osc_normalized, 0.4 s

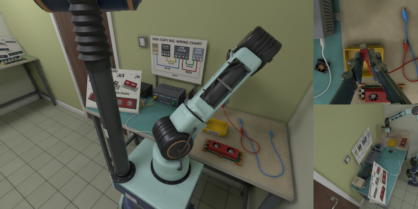R 570 -70 1001, 1 -1 -100, 30 -95 1, 15. Base. Camera -300 -156 1527, 70 45 -56, 53 -85 -2

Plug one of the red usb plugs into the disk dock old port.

[-0.048, 0.644, -0.007, 0.001, -0.017, -0.242, 0.88, 0.000, 0.000, 0.000]
